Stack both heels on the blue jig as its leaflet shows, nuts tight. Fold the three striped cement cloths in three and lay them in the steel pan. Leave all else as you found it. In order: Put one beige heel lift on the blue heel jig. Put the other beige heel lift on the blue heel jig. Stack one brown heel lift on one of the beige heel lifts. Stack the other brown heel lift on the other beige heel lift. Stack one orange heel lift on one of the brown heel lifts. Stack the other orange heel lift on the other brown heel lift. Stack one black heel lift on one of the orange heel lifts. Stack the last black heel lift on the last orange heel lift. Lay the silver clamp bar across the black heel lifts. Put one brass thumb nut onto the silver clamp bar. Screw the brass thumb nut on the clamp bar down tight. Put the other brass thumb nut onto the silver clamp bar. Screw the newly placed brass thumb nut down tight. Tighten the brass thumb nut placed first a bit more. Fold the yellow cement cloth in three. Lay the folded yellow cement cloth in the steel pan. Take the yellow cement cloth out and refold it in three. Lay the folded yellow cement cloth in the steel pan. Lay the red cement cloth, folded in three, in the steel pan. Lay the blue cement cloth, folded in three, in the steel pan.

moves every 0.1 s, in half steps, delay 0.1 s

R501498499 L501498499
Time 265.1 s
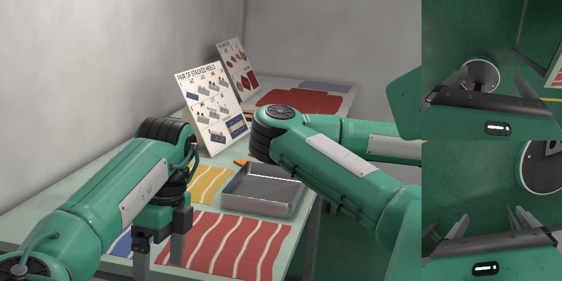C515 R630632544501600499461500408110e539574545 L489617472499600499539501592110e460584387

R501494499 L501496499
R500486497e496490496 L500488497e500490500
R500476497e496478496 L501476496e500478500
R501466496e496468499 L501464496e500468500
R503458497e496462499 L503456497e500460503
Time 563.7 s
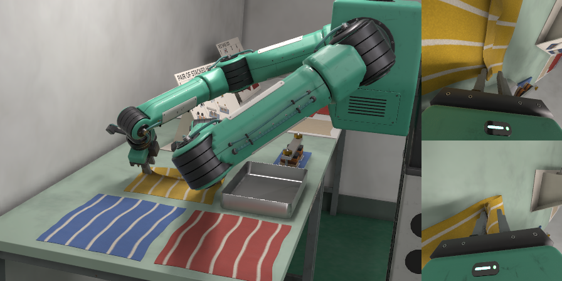C515 R467647699516576562519436574025e526575722 L515645687517577562519436574026e504595560

R506490511 L505490510
R505490510500500500505 L505490510500500500506
R505490510 L505490510
R504492507 L504492507
hold
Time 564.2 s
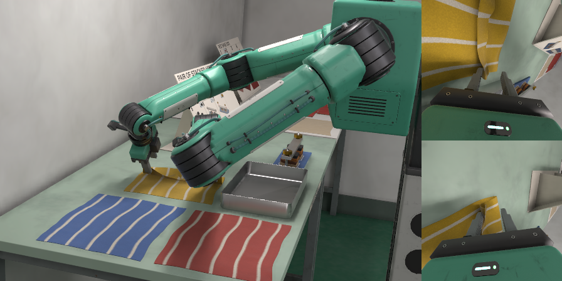C515 R468645702516576562519436574043e527574726 L516643690517577562519436574044e503594563

L501498501
hold
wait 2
R503498500492500503508 L501500499493500502507
R501500499483500506515 L503502497485500505514
R500504497473500508500 L503504497473500508500
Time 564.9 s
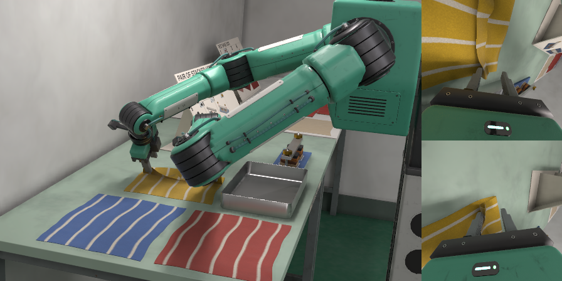C515 R468645702516578561520437575050e527574727 L516643689516578560520437575051e503594564

R500506494468500508507 L501506496466500509508
R500504494465500511500 L500504494463500509500
R500502494465500511508 L500504492463500509507
R498502493463500509500 L501504493463500509500
R500502492463500509507 L500502492463500509508
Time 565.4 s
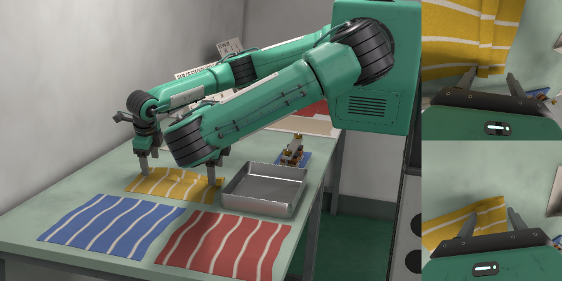C515 R467646700508594533524466591073e535576742 L515645688509594532524467591073e497586580

R500502492463500509500 L500502492463500509500
R498500493465500511500 L500500492465500508500
R500500494472500509500 L501500493471500508500e501488554
R501498496480500506500 L500498494478500506500
R501498496489500503500
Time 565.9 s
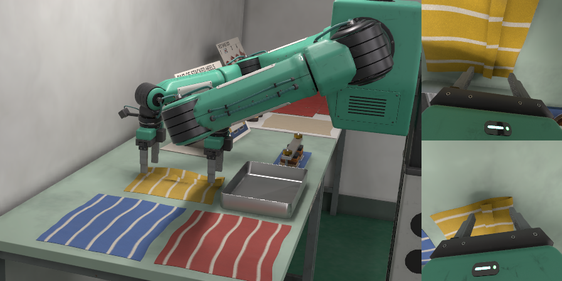C515 R467647699501600503525497597080e542579752 L515645686501600503525497597081e496581595

hold
hold
hold
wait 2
L503500497
L501498496
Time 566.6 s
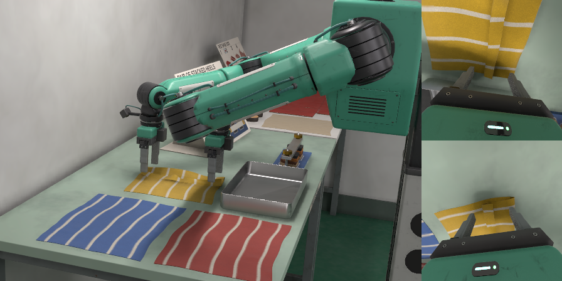C515 R467647698500600500525500597080e543579752 L515645686500600500525500597081e496581596

hold
hold
hold
R500502492 L500504494
R498508487 L498510487
R497516480 L497516480
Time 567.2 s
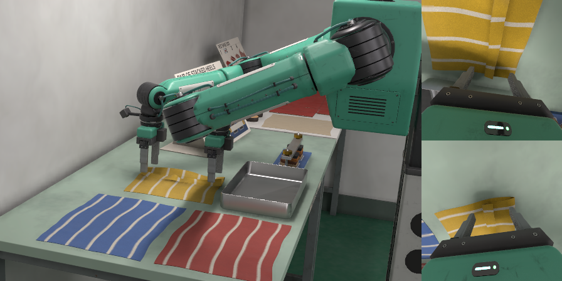C515 R467648698500600500525500597080e543580752 L515646685500600500525500597081e496581595

R497518477 L495518476
R495514473 L495516473
R495510473 L496510472
R495504470 L495504470
R493500469 L493500469
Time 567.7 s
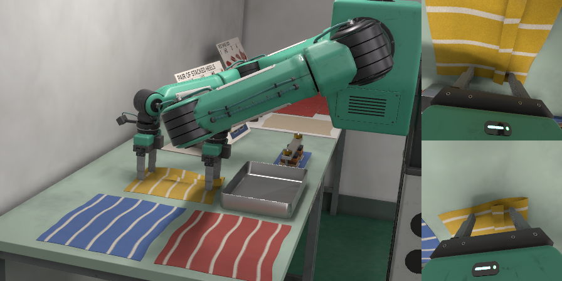C515 R465652691500600500525500597080e540582745 L513650679500600500525500597081e495582588

R493498469 L492500468
R493498469 L495498468
R495498468 L495498468
R495498468500500500489 L493498469500500500488
R493496466 L492496468
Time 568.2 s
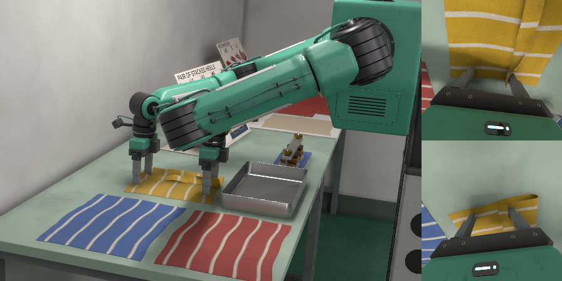C515 R463652684500600500525500597080e537582740 L511650671500600500525500597081e494581581

R492492465500500500476 L492494465499500501482
R492488462 L492488462
R492484462 L492484459
R493484466500500500497 L493484466
R495488473 L495488473
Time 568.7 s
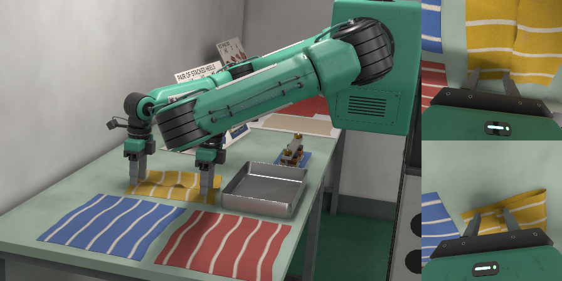C515 R460650674500600500525500597053e533581732 L509648662500600500525500597053e493579571

R498492484
L501496496500500500497
hold
hold
hold
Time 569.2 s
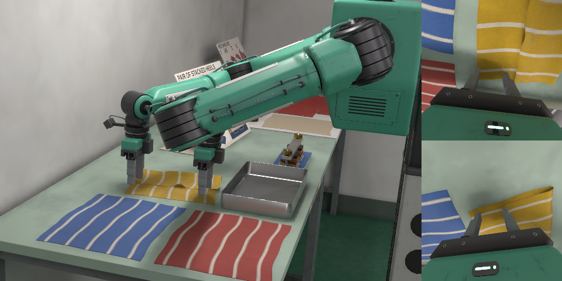C515 R459649671501600500525500597050e531580730 L508647658500600500525500597053e493578568

hold
hold
L501500501
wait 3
R504502493499498501496 L505502491500494500494
R505504483499494501493 L509508484500488500500
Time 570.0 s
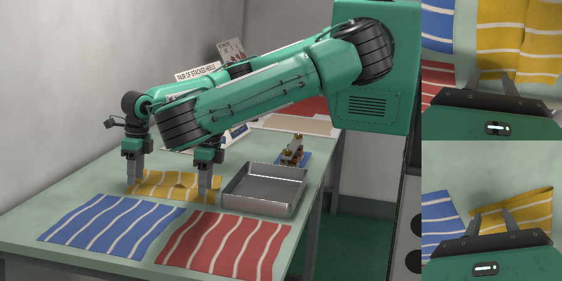C515 R459649671500600500525500597050e532581730 L508647658500600500525500597048e493578567

R509508470501488501500 L509514479500484500500
R510510463501484501500 L509516479500484500500
R508510469500486500500 L507514487500490500500
R506510479500490500500 L504510496
R504510490 L501508501
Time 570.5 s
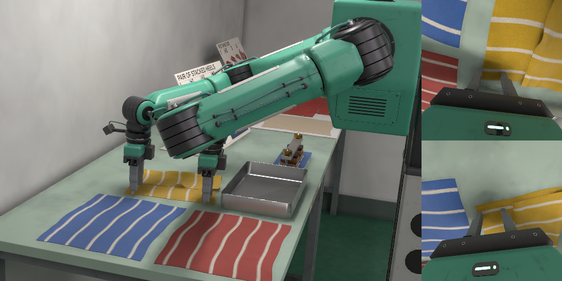C515 R461651663500600500514500599043e531582725 L509651654500600500514500599044e495581564

R503510497 L501506501
R503506500
R503506500
hold
hold
R503504503499500499495 L501502501500500500494
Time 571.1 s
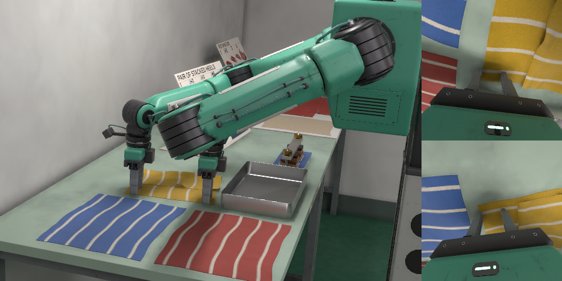C515 R461653662499600501513500599043e530582724 L509652654500600500514500599044e495581564

R503502506499500499490 L502500504500500500490
R502502507 L503500506
R503502508500500500494 L502500507500500500494
R503502508 L502500507
R503502508500502500495 L502500507500500500494
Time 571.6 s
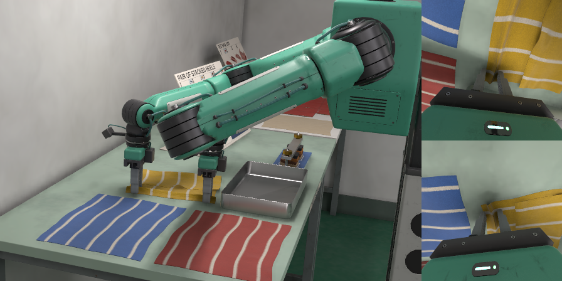C515 R461653663500600500513500599027e531582725 L509651655500600500514500599028e495581565

R503502508 L504500507
R503502508500500500495 L504500507500500500495
R503502508 L502500507
R504502507500500500494 L502500507500500500495
R504502507 L502500507
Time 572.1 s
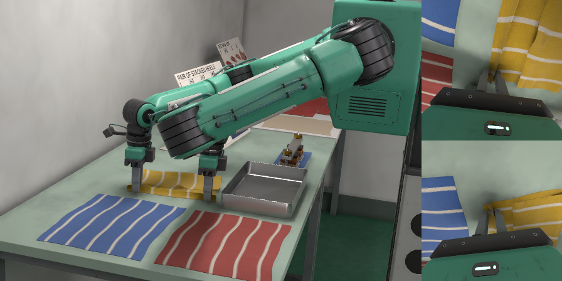C515 R461653665500600500513500599017e531582726 L510651656500600500513500599017e495581566

R504502507500500500497 L503500506500500500496
R503502508 L503500506
R503502508500500500495 L503500506500500500495
R503502508 L502500507
R502502507 L502500507
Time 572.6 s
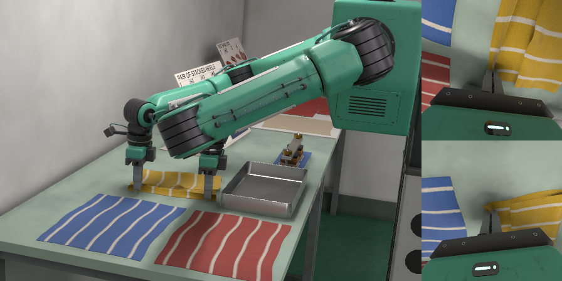C515 R462653666500600500513500599002e532582727 L510651658500600500513500599003e495581568

R503502506
hold
hold
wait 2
R502494504499502499500 L503492503499500501500
R503486506497502500500 L502482504497500500500
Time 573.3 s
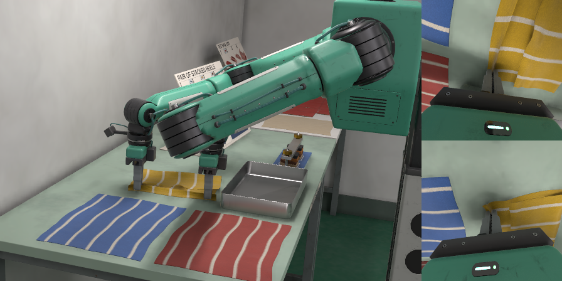C515 R462653667500600500513500599002e532582728 L510651658500600500513500599003e495581569

R503472506496500502500 L503468506494500500500
R504464507493500502500 L503458508493500502500
R505462513490500502500 L506456517490500502500
R506464522489500500500 L506460528489500500500
R507466531487500502500 L507462539487500502500
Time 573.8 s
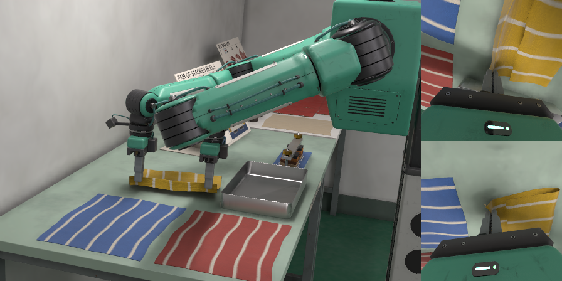C515 R462646669499600495513505599002e533581733 L510643661499600495513506599003e493577574

R507470539484500502500 L507464548484500502500
R508478544483500503500 L510472553483500503500
R508486546483500503500 L509486555483500503500e509496586
R508500546483500503500 L510500553484500502500
R507508545484500502500 L509512552484500502500
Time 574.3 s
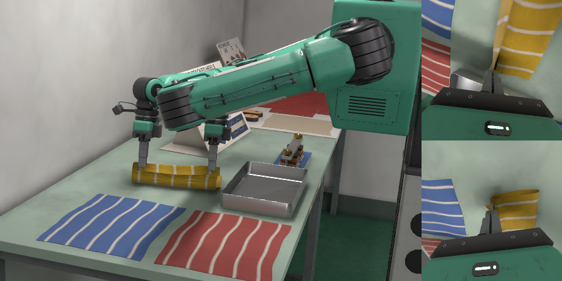C515 R464640679497598481513519597002e540580746 L512636673497598480513520597003e492574594

R507516539484500502500 L508520546486500503500
R505520535486500503500 L508526541486500503500
R506524528487500502500 L508532535487500502500
R505526524489500503500 L505536530490502502500
R503522517492500503500 L503530520493502502500
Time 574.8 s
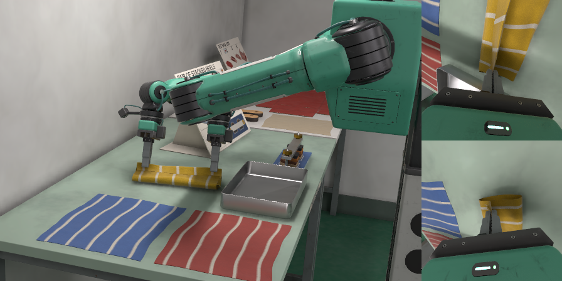C515 R465645690496594467513534593002e549585755 L514643687496594466512534593003e500576617

R503518511494500500500 L503522514494500503500
R502506504497500500500 L503510506
hold
hold
hold
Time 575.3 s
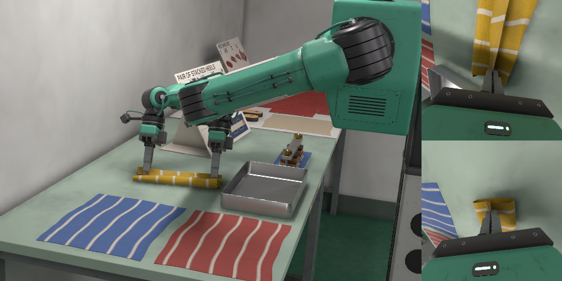C515 R465649693495593463512537592002e551587756 L514647690495593463512538592003e502577620

hold
hold
R501498496
hold
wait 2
R501496496503500500510 L500498497504500498510
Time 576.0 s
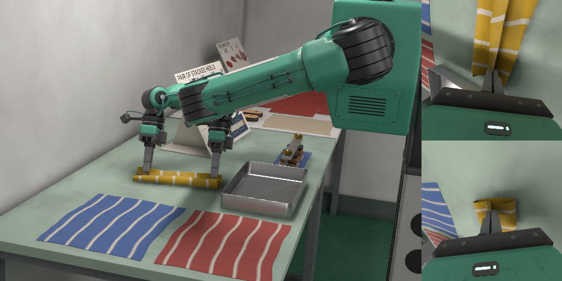C515 R465649692495593463512537592002e551587756 L514647690495593463512538592003e502577620

R500494494508500500524 L501496496508500497524
R500492492513500498500 L501494493513500498500
R501492493516500498518 L501492493514500500518
R503494497520500497500 L501492496518500498500
R503496500523500497520 L500494500523500497520
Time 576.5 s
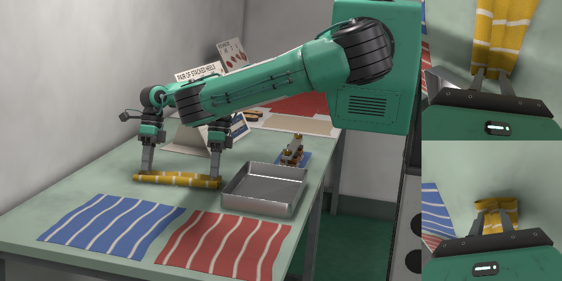C515 R465648691496596473512528595044e547584754 L514646689496596472513528595045e499577613

R501494499527500495500 L500496500528500496500
R503496500528500496515 L501496501528500496515e490518447
R501494501528500496500 L501496501528500496500
R503496500523500497500 L503496500523500497500
R500496500513500498500 L503496500513500498500
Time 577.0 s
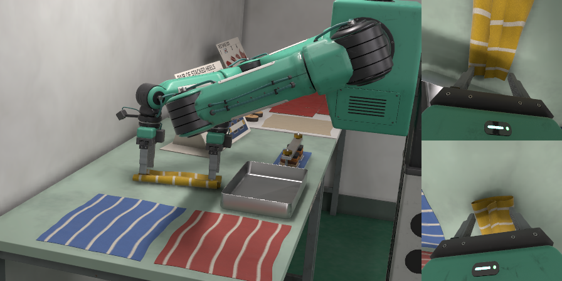C515 R465647692499600496513504599080e540579749 L514646689499600496513504599080e496581600

hold
R503498500
hold
R503498500
R503504508 L500502494
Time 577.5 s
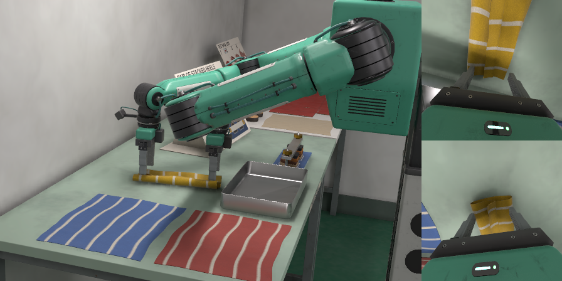C515 R465647692500600500513500599080e540579748 L514645690500600499513501599080e496581599

R505508518 L500506492
R505512524 L500510486
R505514524 L501512484
R505512524 L500512486
R505506521 L500510489
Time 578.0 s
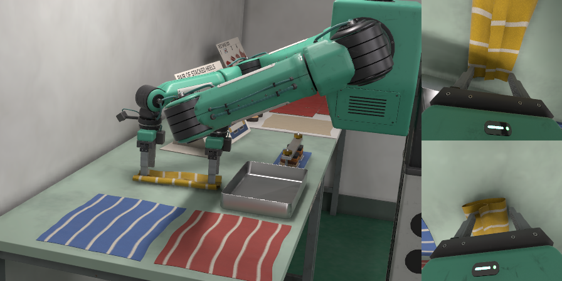C515 R466650697500600500513501599080e542580751 L514648687500600499513501599080e496582597

R505498518 L501508490
R505494515
R505488518 L503492497
R505486521 L501482501
R505488524 L502482507
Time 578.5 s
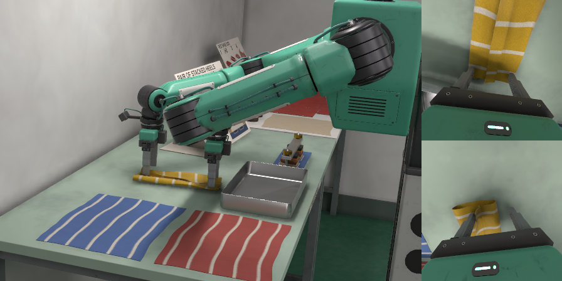C515 R467650703500600500513500599080e544579754 L514649686500600499514501599080e496582596

R505492527 L503488514
R505492527 L505494515
R505494521 L503496514
R503496511 L502496507
hold
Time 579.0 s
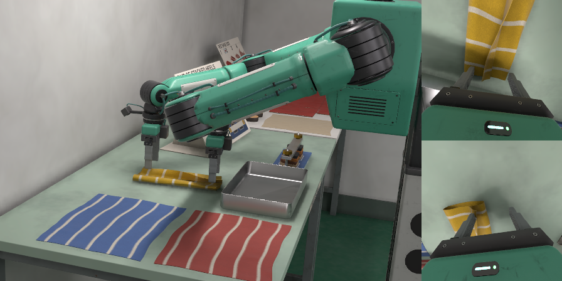C515 R468648710500600500513501599080e547578759 L514647689500600499513501599080e496581599

hold
hold
hold
hold
hold
R503496494500494500500 L500498497500492500500
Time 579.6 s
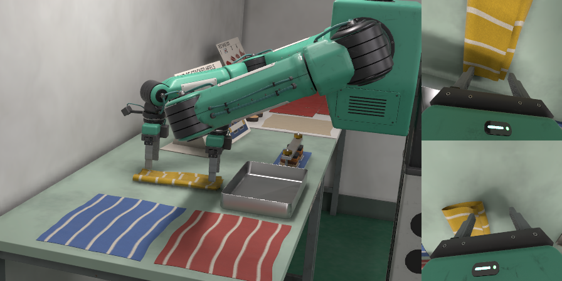C515 R468648710500600500513500599080e547578759 L514646690500600499513501599080e496581599

R501496490500486500496 L500496497500484500496
R500494489501476501500 L501496496501476501500
R500494486501470501497 L500494494501470501496
R501492484500466500500 L500494494500468500500
R501492484500466500496 L500494494500468500497
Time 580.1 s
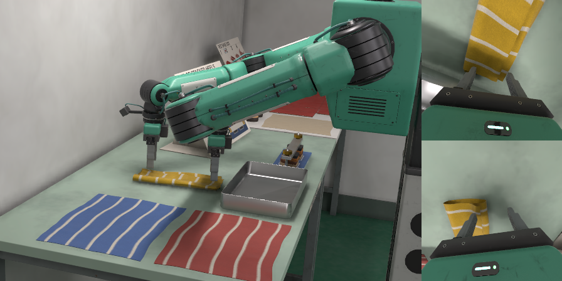C515 R468647708500600500494500600072e546577758 L514646689500600500494500600072e497582598

R500492486501466501500 L500494494500466500500
R500494483500466500497 L500494494500466500497
R500494483500466500500 L500494494500466500500e508516494
R501494484500468500497 L500494494500466500497
R500492486500468500500 L501494496500466500500
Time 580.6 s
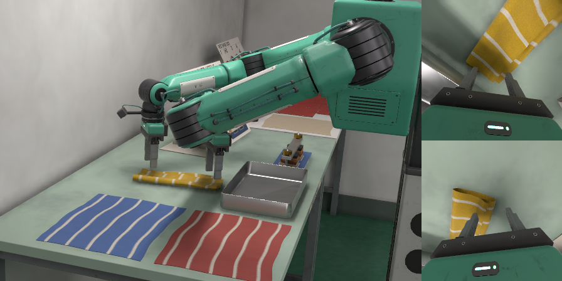C515 R467646704500600500466500594065e544575757 L513644688500600500466500594066e498585597

R500494486500466500497 L500494497500468500497
R500494486501466501500 L498494496500468500500
R501496484501466501500 L500496494500466500500
R501496484500466500500 L501498496501466501500
R501500484500468500495 L501502496501466501495
